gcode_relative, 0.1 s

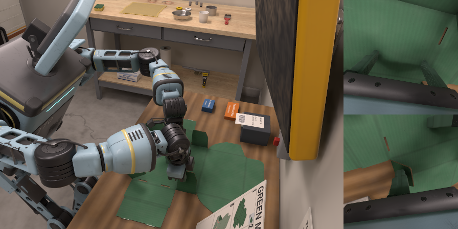R 666 -90 61, 11 23 -97, -3 97 23, 0. L 585 66 15, 1 0 -100, 0 100 0, 100. Base. Camera 802 -722 803, -22 77 -60, 95 30 3

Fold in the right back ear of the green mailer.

T1 G91 G1 X-0.7 Y8.5 Z-7.3 A-1.9 B-1.0 C-0.4 S0.3
T2 G91 G1 X0.0 Y0.0 Z0.0 A0.0 B0.0 C0.0 S100.0
